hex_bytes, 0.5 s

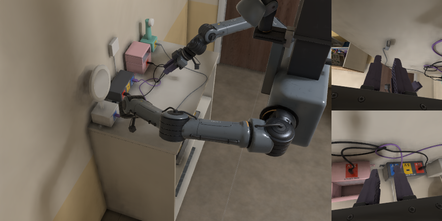R -10 1251 1480, -73 69 0, 0 0 -100, 28. L -60 1272 1194, 54 66 52, -70 0 72, 22. Base. Camera 1345, -1 73 69, 100 1 0

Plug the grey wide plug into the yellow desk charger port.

97CCB26744F77FC4FEB2C7FF804800800800800C3E800800800
